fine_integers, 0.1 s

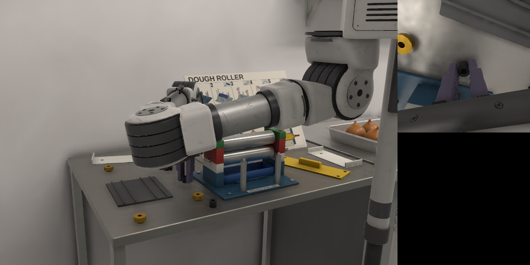R 597 -126 28, 0 0 -100, 96 -26 0, 17. Base. Camera 266 776 400, 30 -92 -25, -95 -31 0
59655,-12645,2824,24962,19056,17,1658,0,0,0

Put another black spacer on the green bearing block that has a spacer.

59887,-11955,7624,24541,19596,17,0,-5,0,0
